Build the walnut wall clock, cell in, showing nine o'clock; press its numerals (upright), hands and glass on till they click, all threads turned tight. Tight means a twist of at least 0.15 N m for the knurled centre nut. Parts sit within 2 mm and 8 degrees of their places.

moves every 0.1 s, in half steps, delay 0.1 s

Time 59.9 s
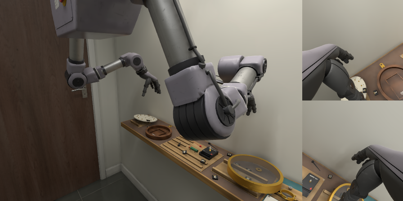C516 R584564409500600500578500562096t515488623i526605624m505606625r484606622l460602603e525533325 L500562495500600500422500438096t515512623i526395624m505394625r484394622l460398603e404534462

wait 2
Rr501490501l500498501
Rr504458494l505476507
Rr505437467l511447495
Rr503450447l512440467
Rr501478458l507462454
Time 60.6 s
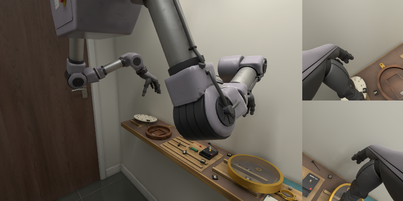C516 R584564409500600500578500562096t515488623i526605624m505606625r489550602l469560606e525533325 L500562495500600500422500438096t515512623i526395624m505394625r484394622l460398603e404534462

Rr500496480l501490466
Rr500499493l499502485
Rr500500495l500501494
R498500501r500501496
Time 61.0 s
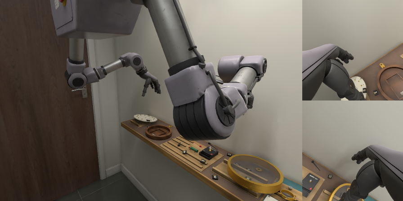C516 R584564409500600500578500562096t515488623i526605624m505606625r489539569l473538562e525533325 L500562495500600500422500438096t515512623i526395624m505394625r484394622l460398603e404534462

R496500506505500503500
R487500513511502507500l500500499
R477500520516504511500
R468498530523506518500
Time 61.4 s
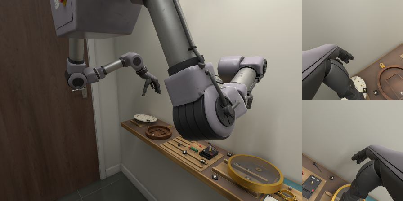C516 R582564411497600505579500561096t515488623i526605624m505606625r489540566l473537560e524533325 L500562495500600500422500438096t515512623i526395624m505394625r484394622l460398603e404534462

R459494536531508524500
R452488541537510530500
R447480545543514536500
R447470549550518543500
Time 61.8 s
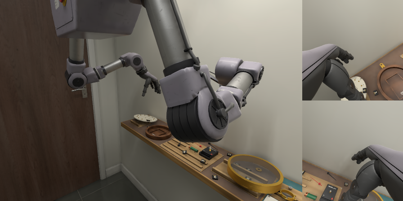C516 R572562420480594528583501556096t515488623i526605624m505606625r489540566l473538560e520534324 L500562495500600500422500438096t515512623i526395624m505394625r484394622l460398603e404534462

R448462547554522550500
R451450543559526557500
R461440536561530564500
R475434527562534572500
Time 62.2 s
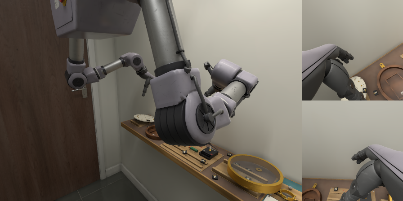C516 R562554430460569561588511546096t515488623i526605624m505606625r489540566l473538560e515535323 L500562495500600500422500438096t515512623i526395624m505394625r484394622l460398603e404534462

R492428515564540580500
R512430498567544588500
R534434481567546594500
R555446461566548598500
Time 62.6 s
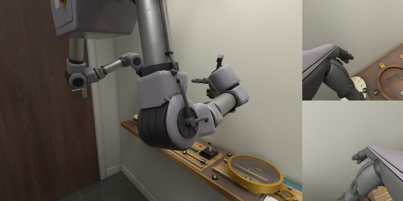C516 R560537434459508591583544533096t515488623i526605624m505606625r489540566l473538560e506536322 L500562495500600500422500438096t515512623i526395624m505394625r484394622l460398603e404534462

R572458443567552602500
R584478422571556607500
R592496407572558611500
R593516394575558612500
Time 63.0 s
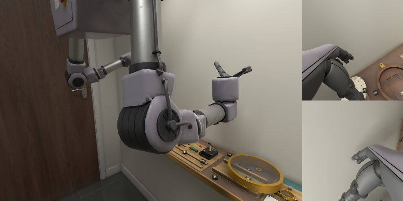C516 R576526423510451587549578538096t515488623i526605624m505606625r489540566l473538560e498535319 L500562495500600500422500438096t515512623i526395624m505394625r484394622l460398603e404534462

R585534386576556610500
R570556385577556612500
R552572388578556609500
R531582401575554606500
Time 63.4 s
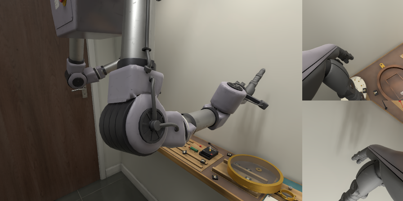C516 R598535395586461533502567574096t515488623i526605624m505606625r489540566l473538560e491532314 L500562495500600500422500438096t515512623i526395624m505394625r484394622l460398603e404534462

R505594420572552603500
R485596434568552600500
R467594450563548595500
R448594464558546595500
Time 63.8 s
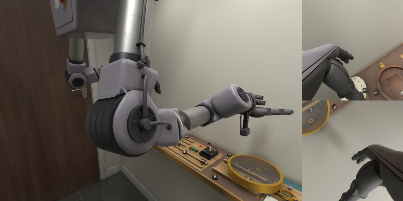C516 R599557377596526493501522598096t515488623i526605624m505606625r489540566l473538560e488530310 L500562495500600500422500438096t515512623i526395624m505394625r484394622l460398603e404534462

R434584479550542589500
R425572491544540582500
R423560498538536576500
R423548502531530570500
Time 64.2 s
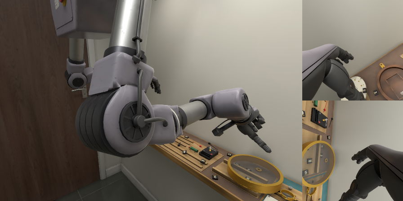C516 R583576373559580488526495596096t515488623i526605624m505606625r489540566l473538560e486528307 L500562495500600500422500438096t515512623i526395624m505394625r484394622l460398603e404534462

R424538506525526563500
R431528508520522554500
R442520509515518546500
R451512505510514537500
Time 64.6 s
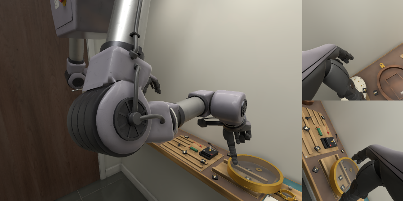C516 R567584374518598496546495589096t515488623i526605624m505606625r489540566l473538560e485526305 L500562495500600500422500438096t515512623i526395624m505394625r484394622l460398603e404534462

R463508504507510527500
R476504504504506518500
R490502503503504510500
hold
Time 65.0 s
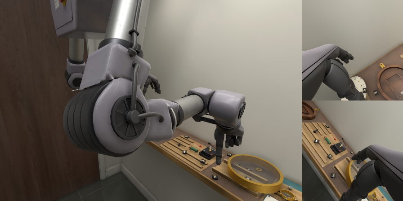C516 R559585375500600500552500585096t515488623i526605624m505606625r489540566l473538560e485526304 L500562495500600500422500438096t515512623i526395624m505394625r484394622l460398603e404534462

R500500500
hold
hold
B500502503
B501506513
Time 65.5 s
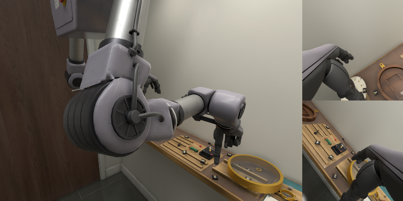C516 R559586375500600500553500585096t515488623i526605624m505606625r489540566l473538560e485526304 L500562495500600500422500438096t515512623i526395624m505394625r484394622l460398603e404534462

B501513528
B502520543
B502525555
B502530565
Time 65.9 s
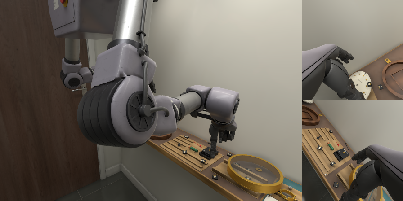C516 R556586389500600500545500589096t515488623i526605624m505606625r489540566l473538560e490526314 L487562504500600500428500431096t515512623i526395624m505394625r484394622l460398603e392534462

B501533572
B501536576
B501536578
B502534574
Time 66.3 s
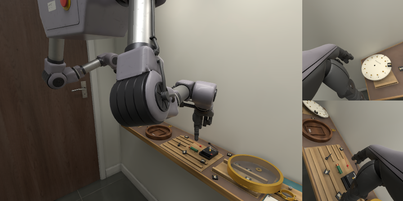C516 R546586421500600500525500597096t515488623i526605624m505606625r489540566l473538560e497526334 L454562519500600500443500418096t515512623i526395624m505394625r484394622l460398603e369534458

B502531568
B502527559
B501521546
B501515533
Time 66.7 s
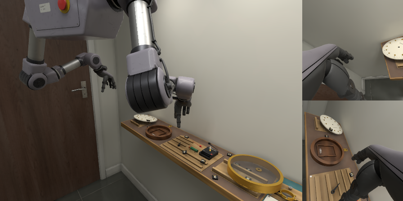C516 R530586448500600500507500600096t515488623i526605624m505606625r489540566l473538560e499526352 L422562526500600500460500408096t515512623i526395624m505394625r484394622l460398603e351534451

B501508518
hold
hold
hold
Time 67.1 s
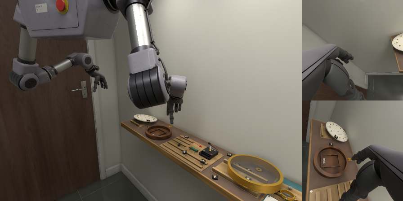C516 R526585454500600500502500600096t515488623i526605624m505606625r489540566l473538560e499526355 L414562527500600500464500407096t515512623i526395624m505394625r484394622l460398603e348534449

hold
hold
R500504500 L500504500
R500518500e500518500 L500518500e500518500
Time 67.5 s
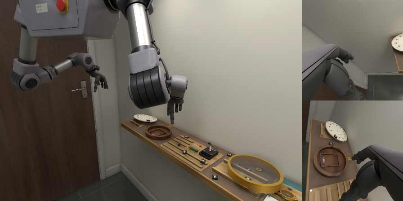C516 R526586454500600500502500600096t515488623i526605624m505606625r489540566l473538560e499526355 L414562527500600500464500407096t515512623i526395624m505394625r484394622l460398603e349534449

R500532500e502534499 L500534500e500534500
R500538500e502542499 L499540498e499542503
R500532500e502536499 L500532500e499536503
R500520500e500522500 L500518500e499522503
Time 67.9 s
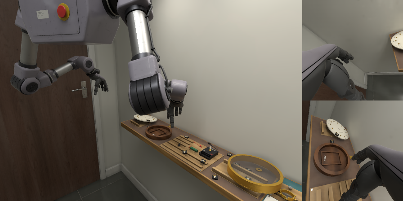C516 R526592454500600500502500600096t515488623i526605624m505606625r489540566l473538560e499533355 L414569527500600500464500407096t515512623i526395624m505394625r484394622l460398603e349542449

hold
hold
hold
L500502500
Rt500501500i500499500m500499500
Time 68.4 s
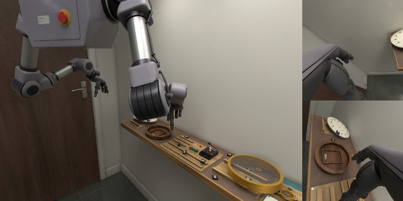C516 R526594454500600500502500600096t515488623i526605624m505606625r489540566l473538560e499534354 L414571527500600500464500407096t515512623i526395624m505394625r484394622l460398603e348543449

R508504493500498500500t500504501i500496501m500496500
R522508484500494500500t500507501i499493501m500493500
R539514472500486500500t500509501i499491501m500490500
R553520462500478500500t500510500i499490500m500489500
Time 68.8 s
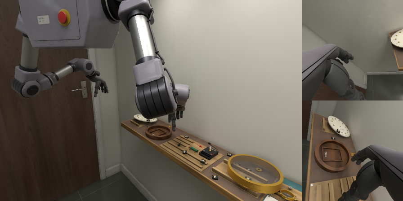C516 R529595452500600500499500600092t515493624i525599626m505601625r489540566l473538560e503532353 L414571527500600500464500407096t515512623i526395624m505394625r484394622l460398603e349543449

R566526451500470500500t500505500i500496500m500495500
R577528445500462500500t500505500i500497500m500495500
R584530441500456500500t500504500m500499500
R586530440500454500500t500520500i499491500m500491499r500500498l500500498
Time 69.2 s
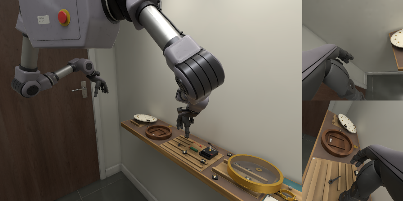C516 R545601440500600500471500596074t515503624i525592626m505592625r489540566l473538560e534512350 L414571527500600500464500407096t515512623i526395624m505394625r484394622l460398603e348543449

R582528443500456500500t500502500i500500499m500498500r500501500l500500499
R577528447500458500500i500500499r500500501l500500501
R567524453501466502500i500502500r500500501l500500501
R554520459501474502500
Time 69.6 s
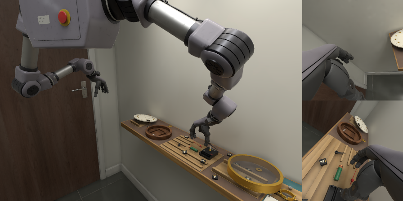C516 R562607429500600500445500584069t515506624i524590625m505589625r489540566l473538560e547505358 L414571527500600500464500407096t515512623i526395624m505394625r484394622l460398603e349543449

R542516467500482500500
R530512477498488501500
R518508486498494501500
hold
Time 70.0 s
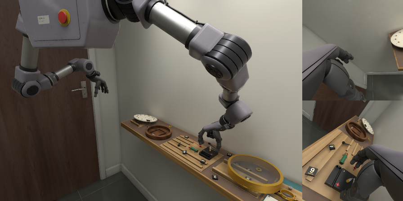C516 R569609424500600500438500578070t515505624i524589626m505590625r489540566l473538559e548507361 L414571527500600500464500407096t515512623i526395624m505394625r484394622l460398603e349543449

hold
hold
hold
R497500499
R495502497
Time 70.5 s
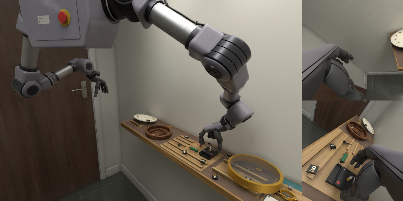C516 R569610423500600500438500578070t515505624i524589626m505590625r489540566l473538559e547507361 L414571527500600500464500407096t515512623i526395624m505394625r484394622l460398603e349543449

R495502497
R494502496
R497506497
R499510498
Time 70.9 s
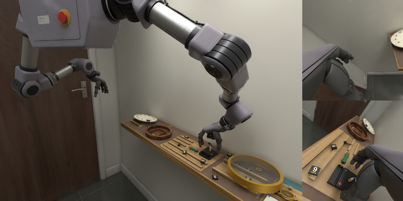C516 R568610423500600500438500578070t515505624i524589626m505590625r489540566l473538559e547508360 L414571527500600500464500407096t515512623i526395624m505394625r484394622l460398603e349543449

R498512501
R498510501
R500512500
R502512499
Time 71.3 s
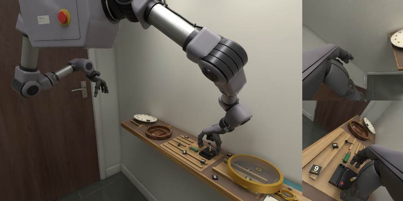C516 R568613423500600500438500578070t515505624i524589626m505590625r489540566l473538559e545511361 L414571527500600500464500407096t515512623i526395624m505394625r484394622l460398603e349543449

R500512500
R500510500
R500510500
R500508500
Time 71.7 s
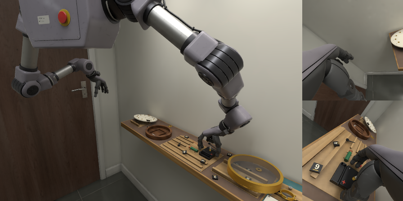C516 R568615423500600500438500578070t515505624i524589626m505590625r489540566l473538559e544513362 L414571527500600500464500407096t515512623i526395624m505394625r484394622l460398603e349543449

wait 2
Rt500501500
Rt500505500i500497500m500496500
Rt500506500i500496500m500495500
Rt500505500i500496500m500495500
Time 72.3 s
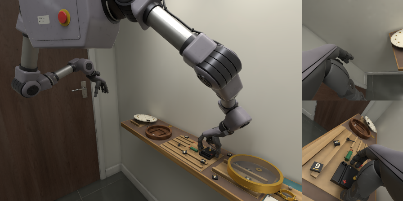C516 R568615423500600500438500578065t515507624i524588626m505588625r489540566l473538559e543514362 L414571527500600500464500407096t515512623i526395624m505394625r484394622l460398603e349543449

Rt500505500i500496500m500495500
Rt500504500i500496500m500495500
Rt500504500i500496500m500495500
Rt500504500i500495500m500499500
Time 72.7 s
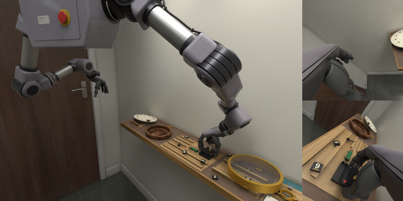C516 R568615423500600500438500578055t515512624i524583626m505582625r489540566l473538559e543514362 L414571527500600500464500407096t515512623i526395624m505394625r484394622l460398603e349543449

Rt500499500i500495500
Rt500501500i500499500m500499500
Rt500510499i500496499m500494499r500500498l500500499
Rt501520497i500493499m500491498r500500497l500500497
Rt501523497i499490499m500489498r500500497
Rr500500497l500500497
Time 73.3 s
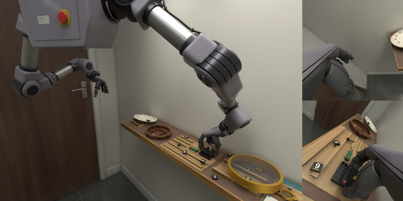C516 R568615423500600500438500578051t515514624i523580625m505580625r489540564l473538557e543514362 L414571527500600500464500407096t515512623i526395624m505394625r484394622l460398603e349543449

Rt502522496i499488498m500488497r500500497l500500498
Rt502522496i499488499r500500497l500500498
Rr500500497l500500498
hold
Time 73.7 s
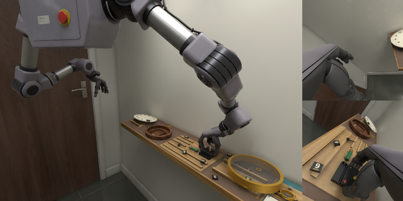C516 R568615423500600500438500578051t515514624i523580625m505580625r489540560l473538555e543514362 L414571527500600500464500407096t515512623i526395624m505394625r484394622l460398603e349543449

R500494500r500501497l500501498
R500482500
R494466502
R484450503r500501499l500501499
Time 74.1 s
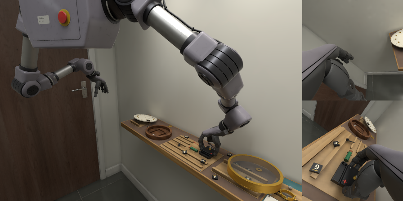C516 R568614423500600500438500578051t515514624i523580626m505580625r488541557l473538553e544512362 L414571527500600500464500407096t515512623i526395624m505394625r484394622l460398603e349543449

R459450524501500502500
R433460552500500506500
R412476577501502508500t503523496r500501499l500501499
R408490587501502510500
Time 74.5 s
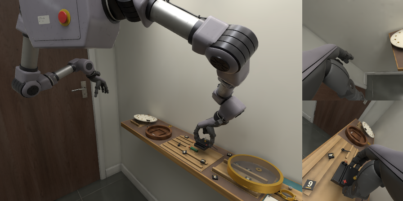C516 R560605428498600500438499578051t515514624i523580626m505580625r488542556l472539552e549503358 L414571527500600500464500407096t515512623i526395624m505394625r484394622l460398603e349543449

R410498591503500510500
R412500590503500510500
R412500590501502510500
R412500590502502512500
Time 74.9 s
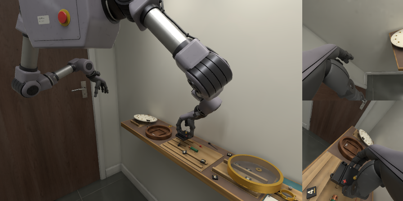C516 R540603446492600501438494578051t516514624i523580626m505580625r488543555l472540551e535521361 L414571527500600500464500407096t515512623i526395624m505394625r484394622l460398603e349543449

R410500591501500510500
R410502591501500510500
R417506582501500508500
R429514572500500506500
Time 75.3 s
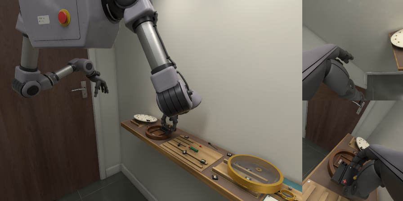C516 R521603465484599502440489579051t516514624i523580626m505580625r488543555l472540551e515540375 L414571527500600500464500407096t515512623i526395624m505394625r484394622l460398603e349543449

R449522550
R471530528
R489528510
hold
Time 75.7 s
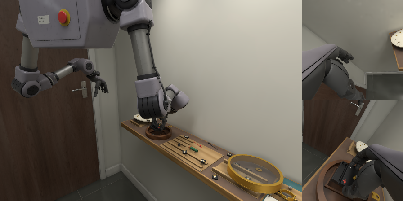C516 R510608476481598501440487579051t516514624i523580626m505580625r488543555l472540551e500547388 L414571527500600500464500407096t515512623i526395624m505394625r484394622l460398603e349543449

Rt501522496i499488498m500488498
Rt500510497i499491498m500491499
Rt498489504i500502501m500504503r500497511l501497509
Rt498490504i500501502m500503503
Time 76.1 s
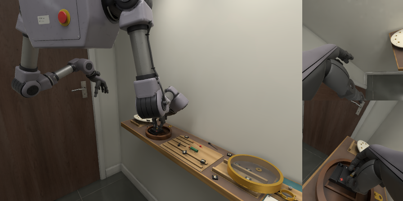C516 R509609476481598501440487579012t517539620i522566624m505566622r488543555l472540551e500547388 L414571527500600500464500407096t515512623i526395624m505394625r484394622l460398603e349543449

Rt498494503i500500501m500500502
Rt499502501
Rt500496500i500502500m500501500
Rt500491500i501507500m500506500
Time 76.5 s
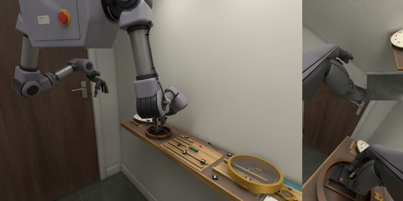C516 R509609476481598502440487579019t515531624i522565625m505566625r489540566l473537560e500547388 L414571527500600500464500407096t515512623i526395624m505394625r484394622l460398603e349543449

Rt500488500i501510500m500509500
Rt500488500i501510500m500510500
Rt500488500i501511500m500511500
Rt500488500i501511500m500511500
